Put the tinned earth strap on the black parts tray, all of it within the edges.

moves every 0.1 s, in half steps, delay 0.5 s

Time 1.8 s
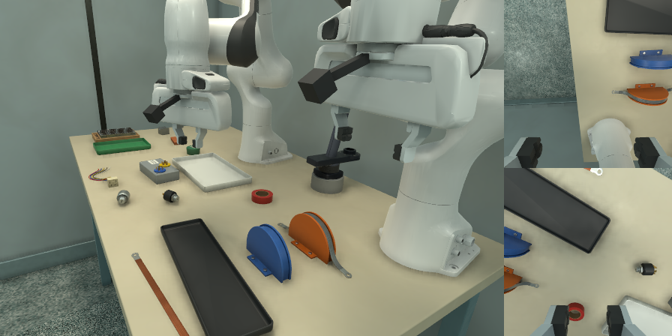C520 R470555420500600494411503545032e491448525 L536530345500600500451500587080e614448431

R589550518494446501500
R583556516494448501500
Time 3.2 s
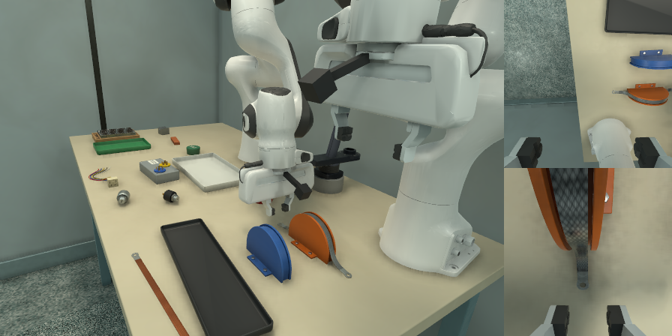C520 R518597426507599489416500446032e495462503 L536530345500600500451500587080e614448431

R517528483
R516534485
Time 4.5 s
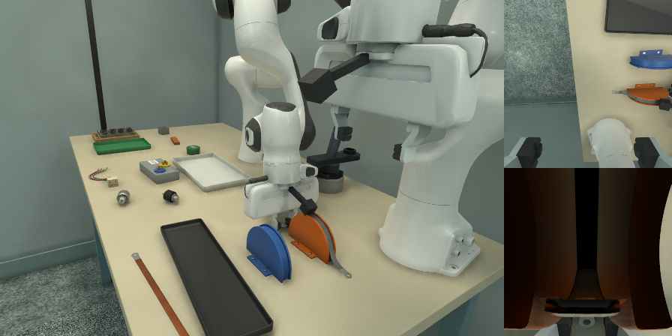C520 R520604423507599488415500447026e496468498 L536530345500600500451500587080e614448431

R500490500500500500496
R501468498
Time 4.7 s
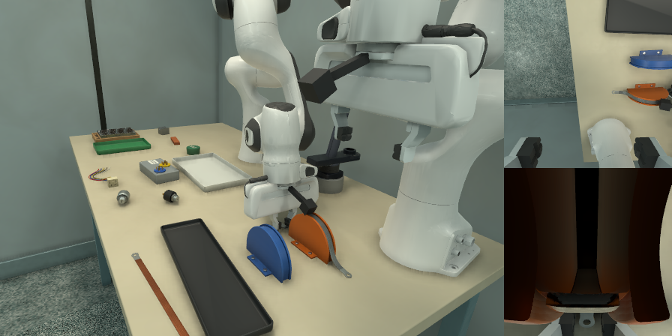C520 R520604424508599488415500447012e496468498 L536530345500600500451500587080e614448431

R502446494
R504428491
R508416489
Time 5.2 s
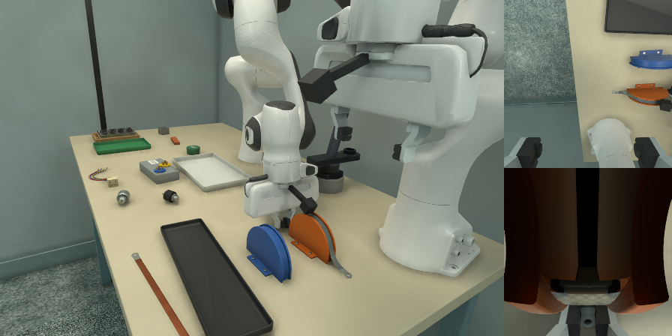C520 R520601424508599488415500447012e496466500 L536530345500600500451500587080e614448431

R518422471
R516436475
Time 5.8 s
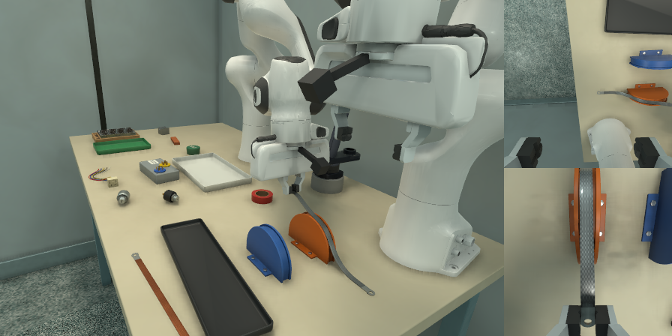C520 R524575417507599488415500447012e497454513 L536530345500600500451500587080e614448431

hold
hold
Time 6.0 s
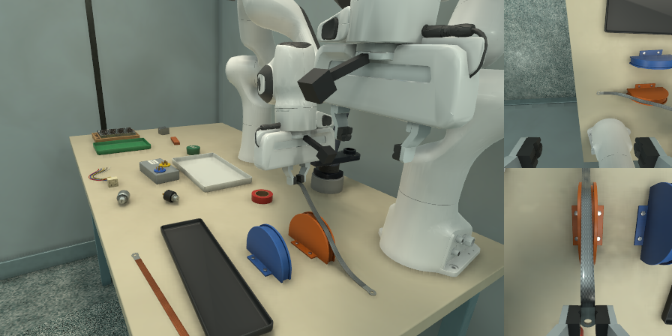C520 R525570415507599488415500447012e498453514 L536530345500600500451500587080e614448431

hold
hold
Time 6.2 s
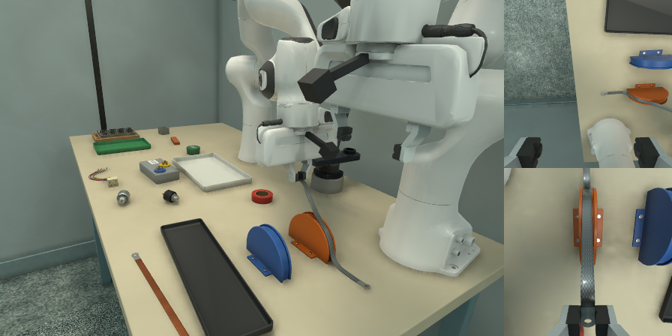C520 R526569415508599488415500447012e498453514 L536530345500600500451500587080e614448431

hold
hold
hold
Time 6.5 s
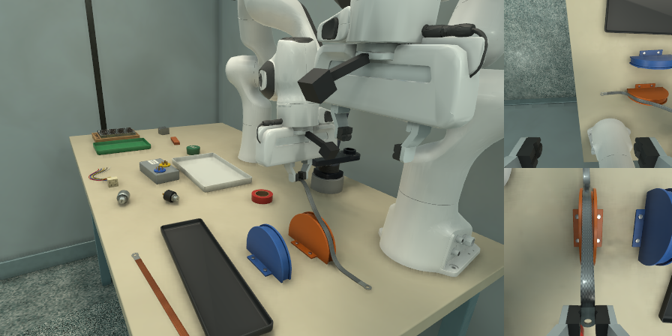C520 R526569415508599488415500447012e498453514 L536530345500600500451500587080e614448431

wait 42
R496488482498500499500
R492476460495500496500
R488462439494500495500
R487454426492500494500
R489452417489500495500
R494462414489502495500
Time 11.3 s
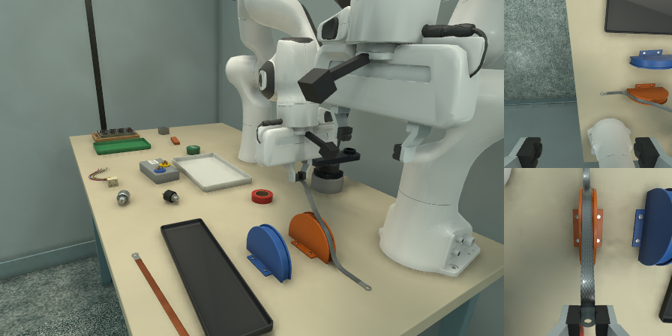C520 R526569415508599488415500447012e497453514 L536530345500600500451500587080e614448431

R503474411489504495500
R507484409489506495500
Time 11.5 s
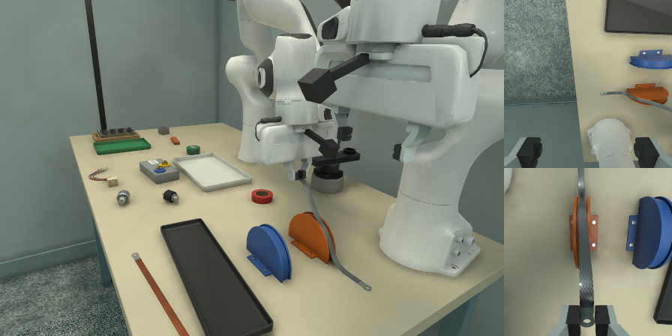C520 R524566409509599486416500446012e496455512 L536530345500600500451500587080e614448431

R492488412492506497500
R466492421496508499500
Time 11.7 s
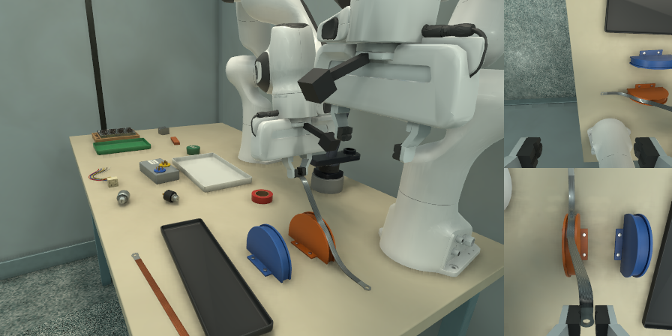C520 R523561401511598483416501446012e495457510 L536530345500600500451500587080e614448431

R438492440500506500500
R421492459503504502500
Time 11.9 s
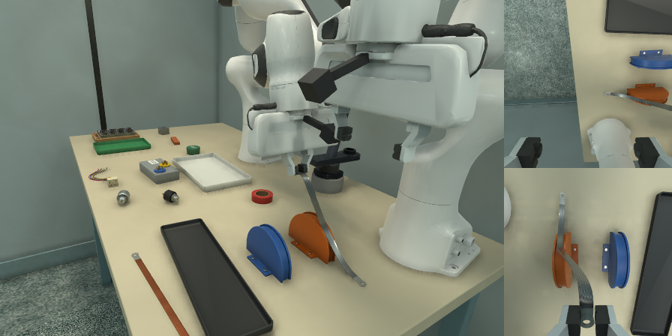C520 R522557391513597480415500447012e494461505 L536530345500600500451500587080e614448431

R409488468505504504500
R415486470506504505500
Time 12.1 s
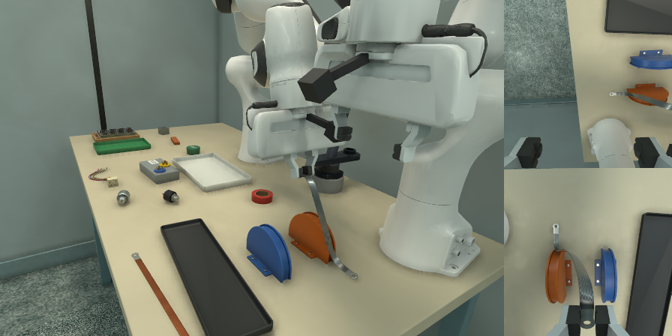C520 R523555381514596477414500449012e494466500 L536530345500600500451500587080e614448431

R425474470506504505500
R441462472508502506500
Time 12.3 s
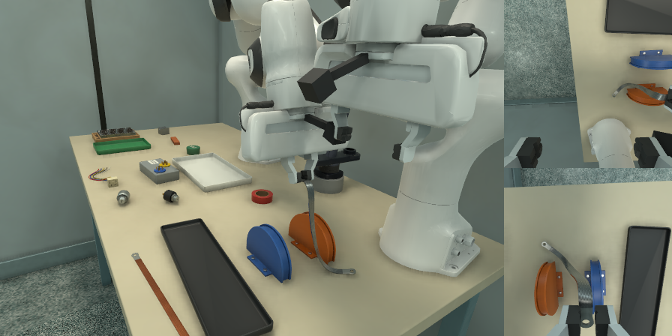C520 R518554373514596476413501451012e492471496 L536530345500600500451500587080e614448431

R459454475508500506500
R474456478508500506500
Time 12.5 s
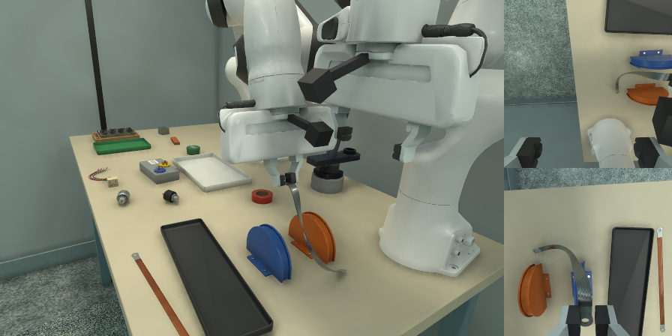C520 R508553369513597477412500452012e490473494 L536530345500600500451500587080e614448431

R480458480506500505500
R483468485505500504500
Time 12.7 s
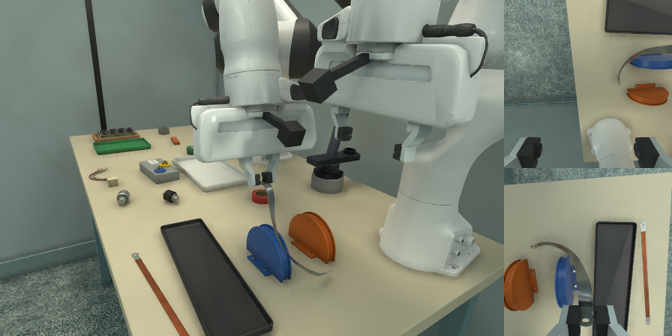C520 R499551366511597480412501453012e488477492 L536530345500600500451500587080e614448431

R484492501
R485518517502500501500
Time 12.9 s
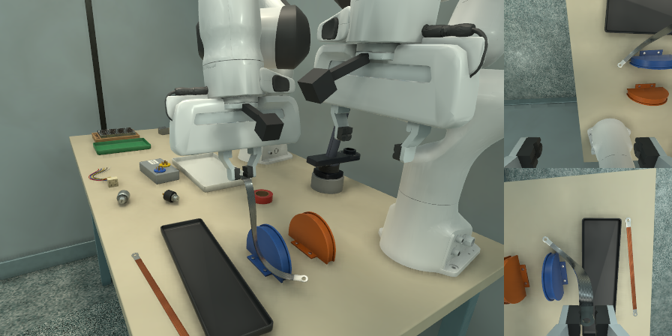C520 R493546363509598483411501454012e488481490 L536530345500600500451500587080e614448431

R478538531
R474550543
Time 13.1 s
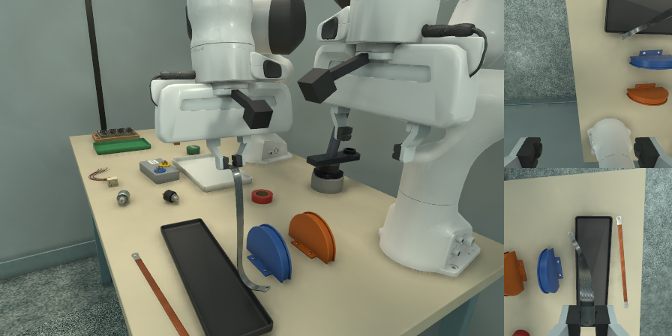C520 R491541360508599486411500454012e490485487 L536530345500600500451500587080e614448431

R468556554
R465560561
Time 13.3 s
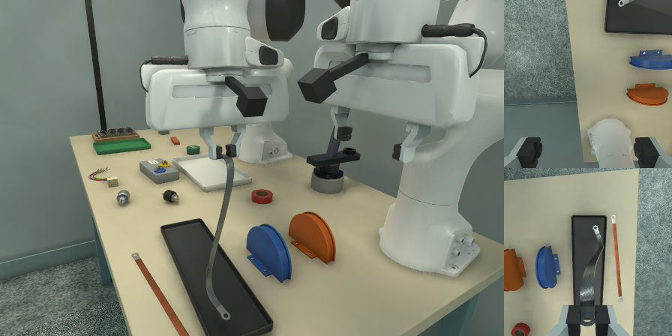C520 R489538359507599487411500454012e490487487 L536530345500600500451500587080e614448431

R464560566
R466560567
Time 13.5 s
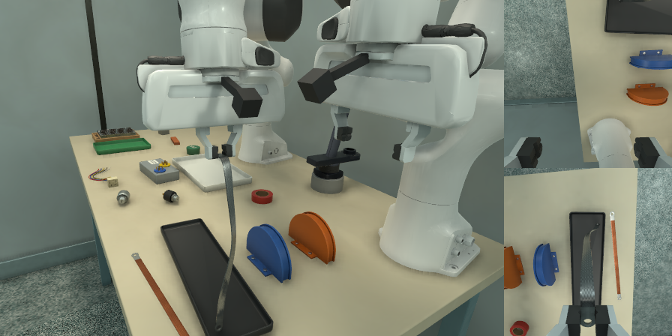C520 R487542362506599488411500454012e488482489 L536530345500600500451500587080e614448431

R469560566
R470562565
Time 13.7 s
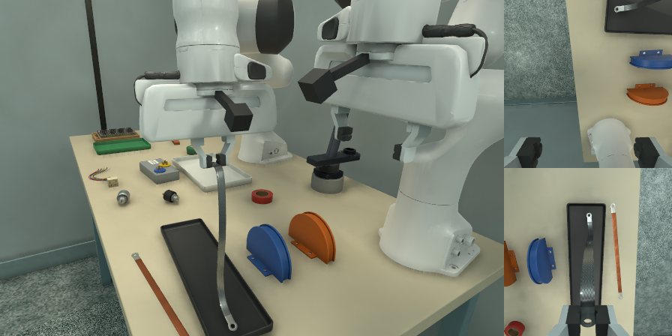C520 R484548367506599487411500454012e485477493 L536530345500600500451500587080e614448431

R470564562
R472568559
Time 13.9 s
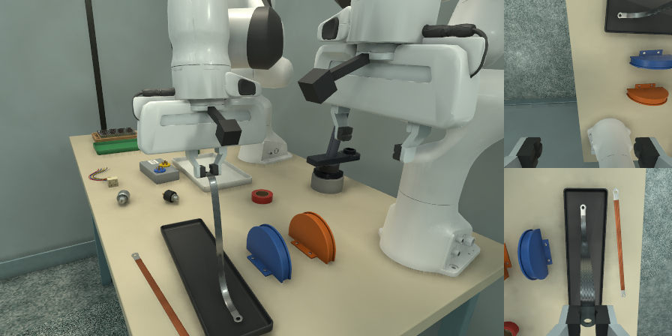C520 R480554374506599487411500454012e482472497 L536530345500600500451500587080e614448431

R473572557
R474572556
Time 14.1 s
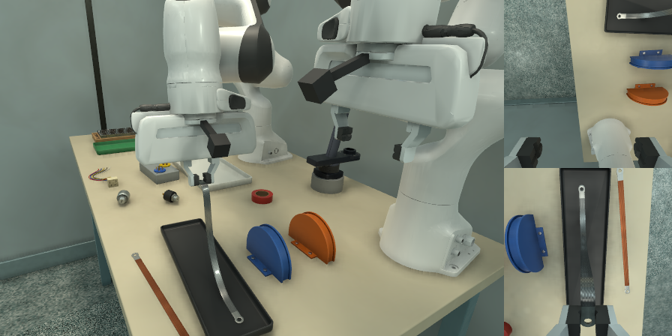C520 R476561381506599487411500454012e480469500 L536530345500600500451500587080e614448431

R473574554e487510498
R475574548
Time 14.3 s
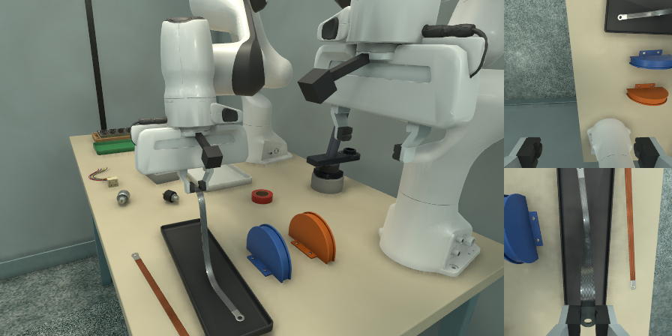C520 R473568388506599487411500454012e479468503 L536530345500600500451500587080e614448431

R482562539
R486544527
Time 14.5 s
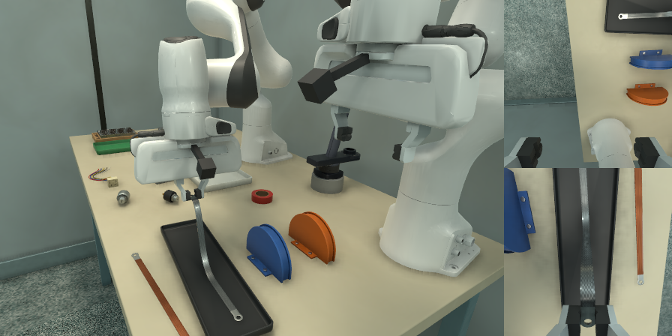C520 R470576395507599487411500454012e477468503 L536530345500600500451500587080e614448431

R495522511
hold
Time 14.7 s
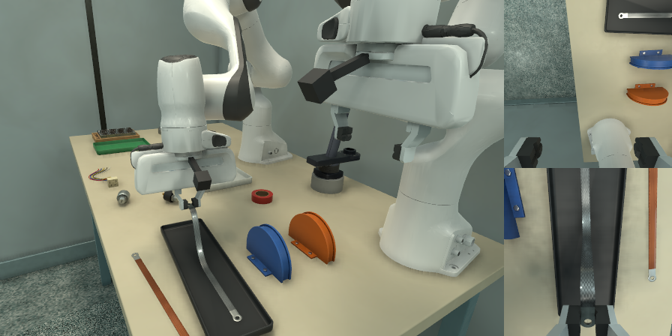C520 R467584401506599487411500454012e475469504 L536530345500600500451500587080e614448431

hold
hold
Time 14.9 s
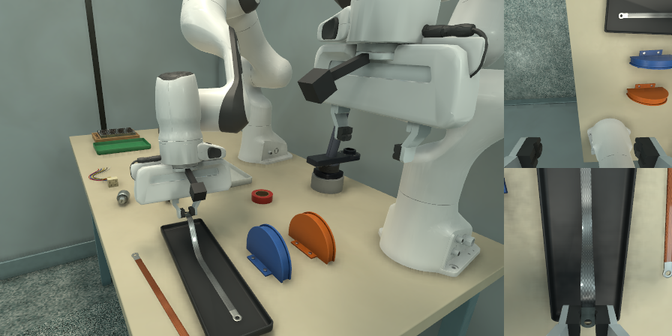C520 R464592406507599487411500454012e473470503 L536530345500600500451500587080e614448431

R498520503
R498538506502502501500
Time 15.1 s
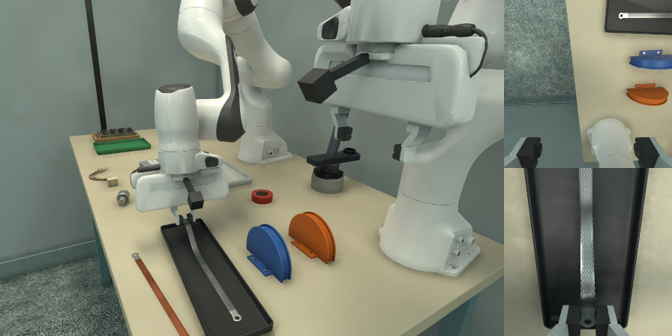C520 R463595408507599487411500454012e472471502 L536530345500600500451500587080e614448431

R501536506
R501516498500500500510
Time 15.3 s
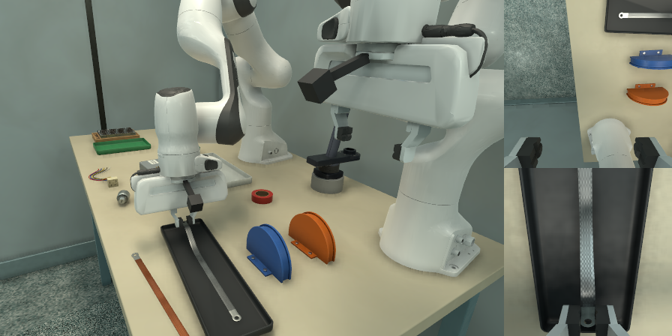C520 R463596408507599487411500454012e472472502 L536530345500600500451500587080e614448431

hold
R500502500
hold
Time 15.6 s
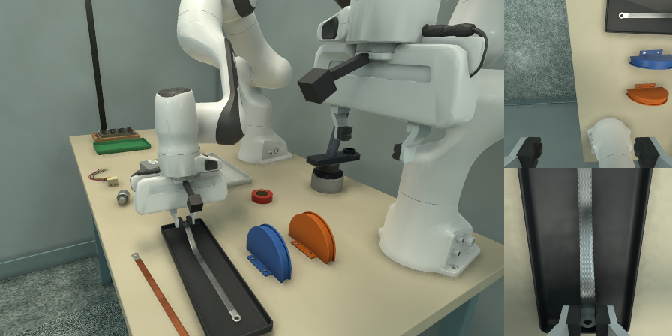C520 R463599409506599488411500454012e472474501 L536530345500600500451500587080e614448431

R500498500
R501486498
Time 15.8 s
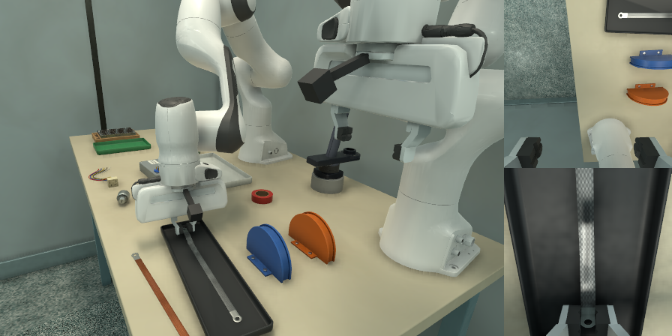C520 R463602409506599488411500454012e472475500 L536530345500600500451500587080e614448431

R503468492
R509442481
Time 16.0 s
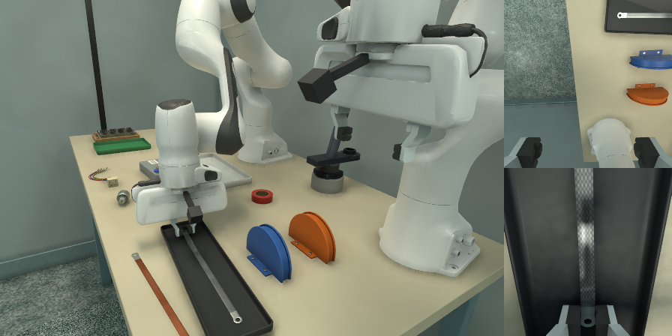C520 R463602409506599488411500454021e472475500 L536530345500600500451500587080e614448431

R516426472
R522420459
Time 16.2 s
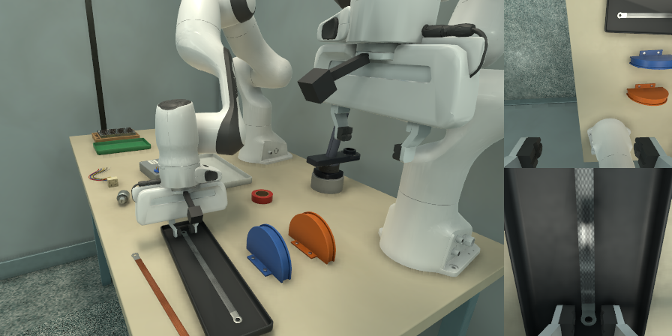C520 R463602409506599488411500454022e472475500 L536530345500600500451500587080e614448431

R525428456
R522436457
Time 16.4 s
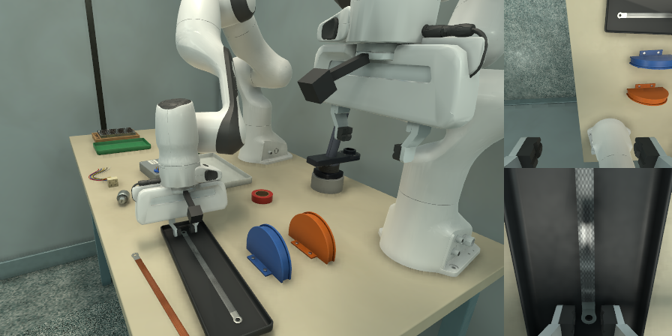C520 R463600409506599488411500454022e472473501 L536530345500600500451500587080e614448431

R516448465
R510472480
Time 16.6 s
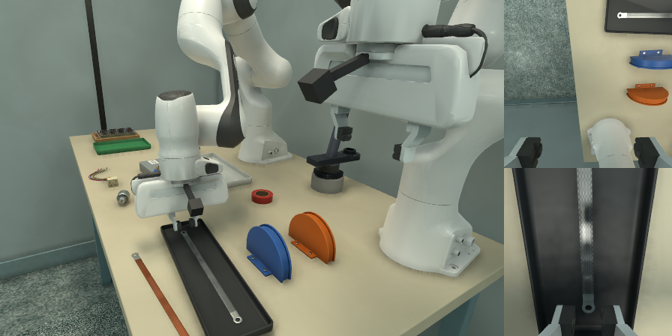C520 R465593406506599488411500454022e474470503 L536530345500600500451500587080e614448431

R505492494
hold
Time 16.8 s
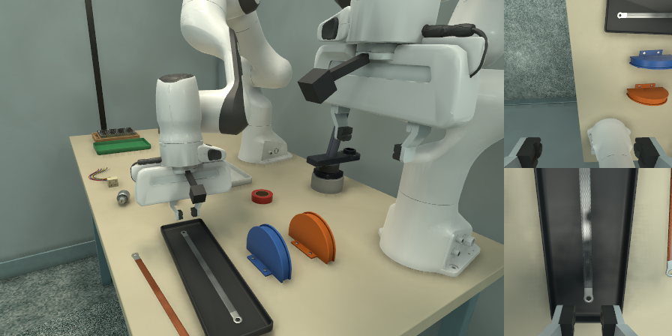C520 R467585402506599488411500454022e476468503 L536530345500600500451500587080e614448431

hold
hold
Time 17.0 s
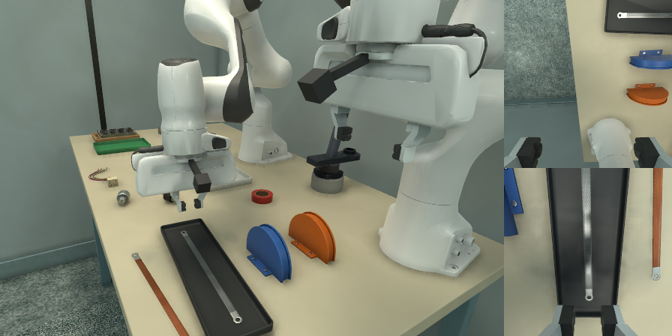C520 R469578397506599488411500454022e478467503 L536530345500600500451500587080e614448431

hold
hold
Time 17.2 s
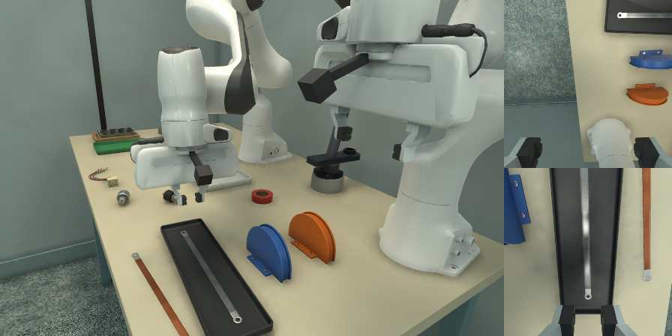C520 R470576395506599488411500454022e478467503 L536530345500600500451500587080e614448431

hold
hold
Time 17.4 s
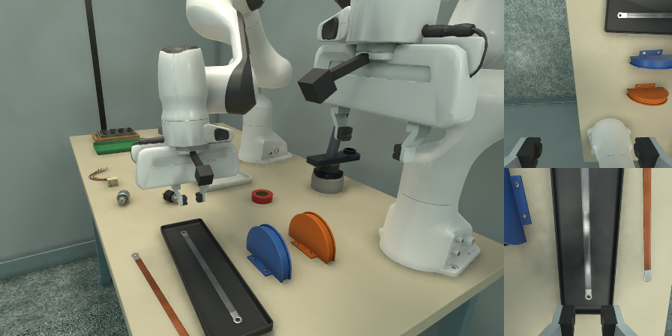C520 R470576395506599488411500454022e478467503 L536530345500600500451500587080e614448431

hold
hold
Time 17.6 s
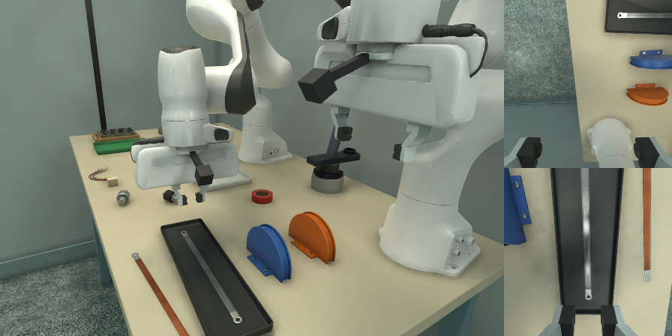C520 R470576395506599488411500454022e478467503 L536530345500600500451500587080e614448431

hold
hold
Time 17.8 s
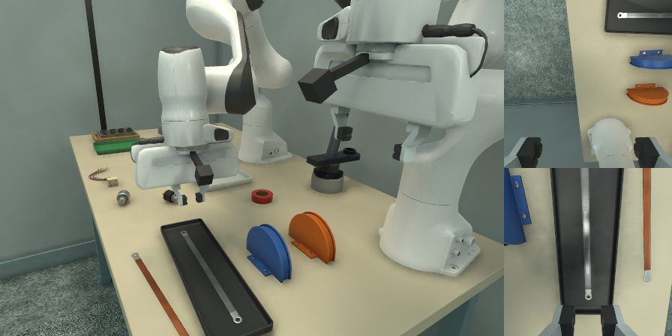C520 R470576395506599488411500454022e478467503 L536530345500600500451500587080e614448431

hold
hold
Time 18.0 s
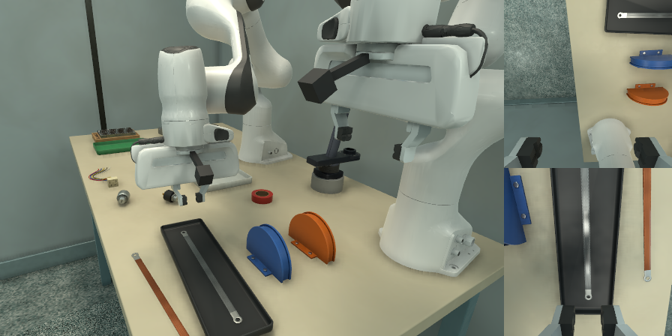C520 R470576395506599488411500454022e478467503 L536530345500600500451500587080e614448431

done
